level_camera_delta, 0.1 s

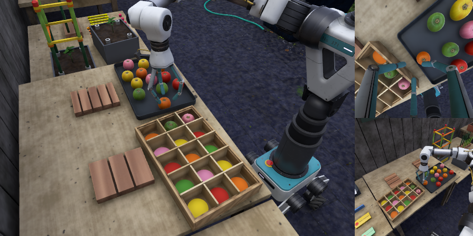R -41 644 746, 6 100 -6, 67 0 74, 52, tips 0 -32 199, 28 16 199, -28 16 200. Base. Camera 736, 0 71 70, 100 -1 0

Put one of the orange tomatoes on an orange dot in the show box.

R495505526503475505499t500500500i500500500m501500500 B500500500
